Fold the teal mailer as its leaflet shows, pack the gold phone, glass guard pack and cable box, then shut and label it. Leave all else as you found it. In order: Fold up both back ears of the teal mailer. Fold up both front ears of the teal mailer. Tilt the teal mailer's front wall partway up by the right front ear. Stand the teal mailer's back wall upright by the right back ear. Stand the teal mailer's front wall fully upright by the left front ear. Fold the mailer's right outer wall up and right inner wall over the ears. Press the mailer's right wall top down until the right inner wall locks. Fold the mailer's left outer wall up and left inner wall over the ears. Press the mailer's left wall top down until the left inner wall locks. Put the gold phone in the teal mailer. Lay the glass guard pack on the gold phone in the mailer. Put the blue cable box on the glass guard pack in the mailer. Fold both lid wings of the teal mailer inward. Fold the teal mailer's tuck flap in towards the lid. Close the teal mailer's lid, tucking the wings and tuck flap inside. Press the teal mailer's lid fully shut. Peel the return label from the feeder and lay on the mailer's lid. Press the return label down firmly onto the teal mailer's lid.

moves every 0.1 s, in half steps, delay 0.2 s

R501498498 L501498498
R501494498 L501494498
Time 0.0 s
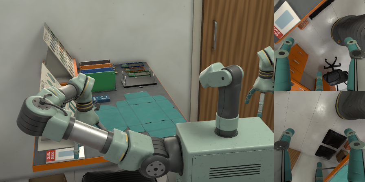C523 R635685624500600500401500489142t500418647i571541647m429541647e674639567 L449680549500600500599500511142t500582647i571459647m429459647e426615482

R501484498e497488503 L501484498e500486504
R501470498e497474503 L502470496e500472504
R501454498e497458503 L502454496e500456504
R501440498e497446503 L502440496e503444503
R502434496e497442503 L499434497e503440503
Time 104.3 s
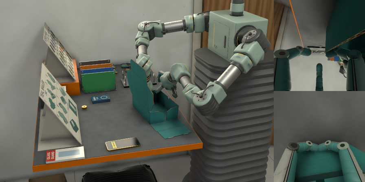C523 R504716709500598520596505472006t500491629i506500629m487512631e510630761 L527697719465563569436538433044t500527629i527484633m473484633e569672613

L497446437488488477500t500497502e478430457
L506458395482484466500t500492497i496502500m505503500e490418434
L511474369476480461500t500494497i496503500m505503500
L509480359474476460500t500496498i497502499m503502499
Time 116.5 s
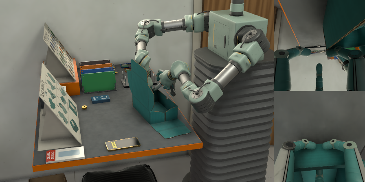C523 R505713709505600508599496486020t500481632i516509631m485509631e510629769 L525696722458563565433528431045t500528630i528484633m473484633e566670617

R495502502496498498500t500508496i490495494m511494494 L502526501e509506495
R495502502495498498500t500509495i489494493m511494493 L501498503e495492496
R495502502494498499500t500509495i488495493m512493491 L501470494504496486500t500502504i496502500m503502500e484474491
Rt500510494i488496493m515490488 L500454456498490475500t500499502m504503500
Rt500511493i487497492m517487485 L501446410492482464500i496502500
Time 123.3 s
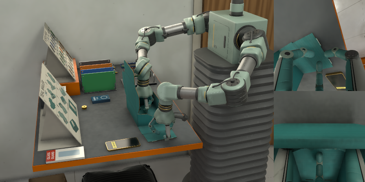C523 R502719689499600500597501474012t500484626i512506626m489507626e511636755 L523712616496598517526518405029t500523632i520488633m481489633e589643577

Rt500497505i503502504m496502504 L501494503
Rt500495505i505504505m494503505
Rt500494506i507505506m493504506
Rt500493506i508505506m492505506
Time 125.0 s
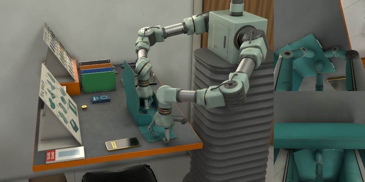C523 R503718689499600500597501474014t500484627i513507627m487507627e511636755 L523716618495598518525518405030t500525633i520488633m481489633e589646579

L499460508525500507500t500497499
L498456510532500508500t500496498
L497454516533500508500t500495498
L496454524532500508500t500494497
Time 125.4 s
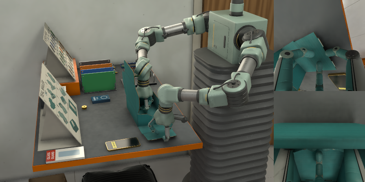C523 R503718689499600500597501474014t500484627i513507627m487507627e511636755 L523711618493596528525529407032t500526634i520488633m481489633e592644576

L493456536525500507500
L490460546518502504500t500493497
L488464556512502503500
L485470563508502501500t500495500
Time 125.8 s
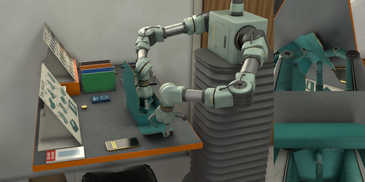C523 R503718689499600500597501474014t500484627i513507627m487507627e511636755 L522704621488590542523544413030t500524632i520488633m481489633e595644575

L483478567508500501500t500498502
L484486570t500501503
L483496571505500502500t500504504
L485508563500500500500t500500504i496502500m504502500
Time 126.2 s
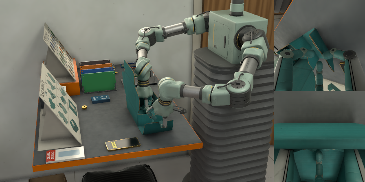C523 R503718689499600500597501474014t500484627i513507627m487507627e511636755 L520700629488588546522548415026t500517629i520488633m481489633e592644576

L494522528478500495500t500499503i496503500
L505532489451500487500t500498502i496503500m505503500
L509534471426502480500t500503502i496503500m505503500
L508528473416500477500t500500499i497502498m503502498
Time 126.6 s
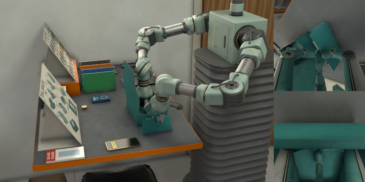C523 R503718689499600500597501474014t500484627i513507627m487507627e511636755 L518701638489590543523544413020t500516632i517490633m484490633e585645580

L503516484433500483500t500499498i497502497m503502497
Lt500495498i496502497m503502497
Li496502498m503502498
L500498500494500499500t500496499i496502498m503502498
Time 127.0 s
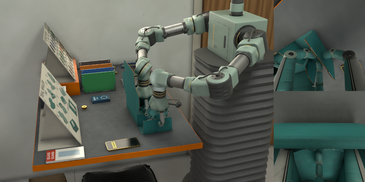C523 R503718689499600500597501474014t500484627i513507627m487507627e511636755 L519706633499600508525508403015t500517631i513493631m487493631e575638586

Lt500496499i496502499m504502499
Li496502498m504502498
Lt500496498i496502498m504502498
Lt500495498i496503498m504503498
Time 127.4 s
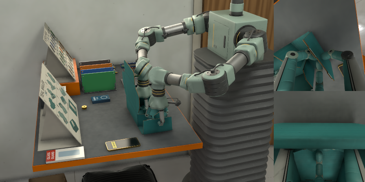C523 R503718689499600500597501474014t500484627i513507627m487507627e511636755 L519706632500600500525500403006t500512630i509495629m491495629e572637587

Lt500494498i495503498m505503498
Lt500494497i494503497m506503497
Lt500493496i493504495m507504495
Lt500492495i492505494m508505494
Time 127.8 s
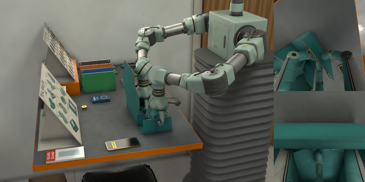C523 R503718689499600500597501474014t500484627i513507627m487507627e511636755 L519706632500600500525500403003t500511631i507495630m493496630e572637587

Lt500491495m509505494
Li491506493m509506493
L500486504498500499500t500490494i490506492m510506492
L499466508494500499500
L496448518490500498500t500490493i489507491m511507491
L494440528488500497500t500489492i488507490m512507490
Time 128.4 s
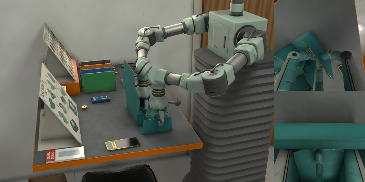C523 R503718689499600500597501474014t500484627i513507627m487507627e511636755 L519706632500600500525500403003t500511632i507495630m493495630e572637587

L492440538488500497500t500490493i489507491
L488444547488500497500i490507491m511507491
L486450555488500497500i490506492m510506492
L485458563488500497500t500491494
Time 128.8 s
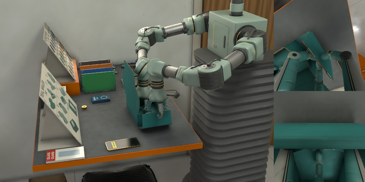C523 R503718689499600500597501474014t500484627i513507627m487507627e511636755 L518696636502600493525493403003t500511632i507495630m493495630e566629592

L486468555490500498500t500492494i492505493m508505493
L492482538t500497497i498502497m503502497
Lt500503500i504499501m496498501
L499496506t500505501i507497502m493497502
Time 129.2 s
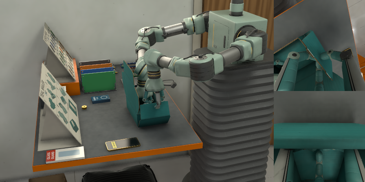C523 R503718689499600500597501474014t500484627i513507627m487507627e511636755 L516690643503599487525487404003t500511632i507495631m493495631e560625598

Lt500505501i507497502m493497502
hold
Lt500502500
hold
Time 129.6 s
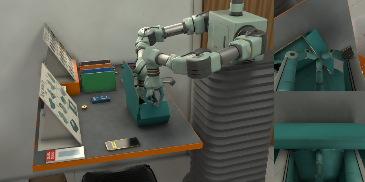C523 R503718689499600500597501474014t500484627i513507627m487507627e511636755 L515689645503599486525486404015t500516633i513492632m487492632e558624600

L504492486508500501500t500510501i507496500m493496500
L510480458522500505500t500519500i514492501m486492501
L518472431533514508500t500524506i520489511m480488511
L521472415535542509500t500527512i517490512m483490512
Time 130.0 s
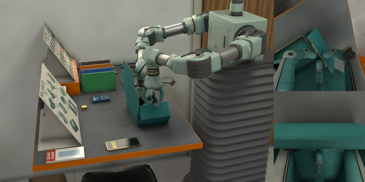C523 R503718689499600500597501474014t500484627i513507627m487507627e511636755 L516689645503599488525488404026t500523634i517490632m483490633e561624597

L524478408531576509500t500513512i514492511m486492511
L523488405523606512500t500503506
L523492401517622516500i504498502m496498502
L523490394511626518500e578472448
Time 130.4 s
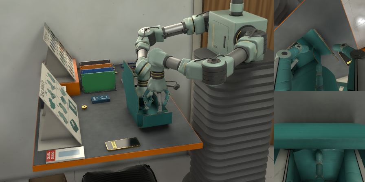C523 R503718689499600500597501474014t500484627i513507627m487507627e511636755 L519685631498600507500507400077t500550646i538478645m462478646e576625582

L524494392507614519500e572472456
L522510402502578514500
L521526419501542507500
L513526451
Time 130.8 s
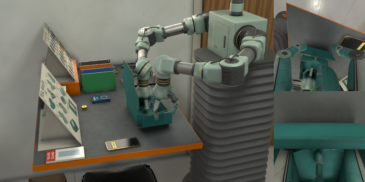C523 R503718689499600500597501474014t500484627i513507627m487507627e511636755 L522684617496599516443511419078t500547646i541477646m459477647e587621575

L506514476
hold
hold
hold
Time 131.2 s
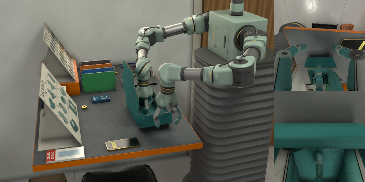C523 R503718689499600500597501474015t500484627i514507627m487507627e511636755 L525688606496598517429509431078t500547646i541477646m459476647e593622572

L495540522514500504500t500499500
L490576542527500508500t500493500i491505499m509505499
L488590556543500511500t500497500i497502499m503502499
L484572565551500514500t500491499i489506498m511506498
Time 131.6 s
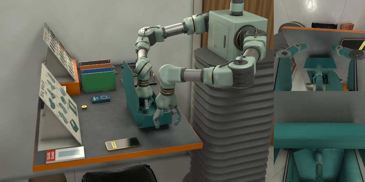C523 R503718689499600500597501474015t500484627i514507627m486507627e511636755 L524693609495597523428512431074t500545646i539477646m461477646e593626572

L478542582556498516500t500500499i501499499m499499499
L473520604558498517500i502499500
L468508619557500515500
L465504622549500513500m496498500
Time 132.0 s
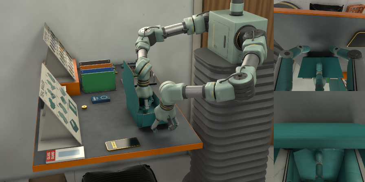C523 R503718689499600500597501474015t500484627i514507627m487507627e511636755 L521702619488588547427524436063t500540645i534480645m467480645e595635573

L463502611t500501500m496498501
L465500596508500501500
L470496585483500494500m497500501
L476494577463500490500t500499500i499500500m502502500
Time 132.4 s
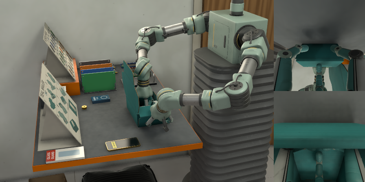C523 R503718689499600500597501474015t500484627i514507627m486507627e511636755 L515702638483572567425534443070t500543645i536479645m462477645e592646577

L485496559448500488500t500499499i500500499m502502499
L491504540439500486500t500497496i498501496m502501500
L494512524436500482500t500494499i493504499m509505499
L495520515435500479500e400434571
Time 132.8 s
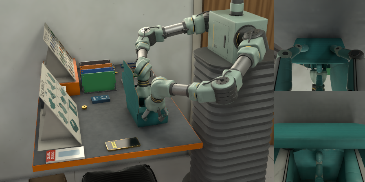C523 R503718689499600500597501474015t500484627i514507627m486507627e511636755 L512703650488587548427525437069t500542644i537480644m462478645e577641584

L495528511437500478500t500495499i493503499m508505497e401446585
L498536510444502477500
L497536507456502480500
L498530504471502482500t500498499
